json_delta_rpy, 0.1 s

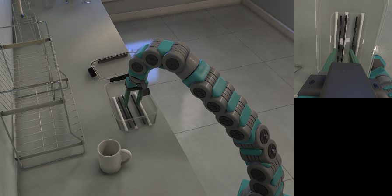R 645 35 839, 22 -2 -98, -70 -70 -14, 40. Camera 148 897 1699, 34 -69 -64, -90 -44 0

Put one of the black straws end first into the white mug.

{"arm": {"position": {"x": 5.4, "y": -4.4, "z": -2.7}, "rotation": {"roll": -1.2, "pitch": 0.1, "yaw": 0.0}, "grip": 0.15}}
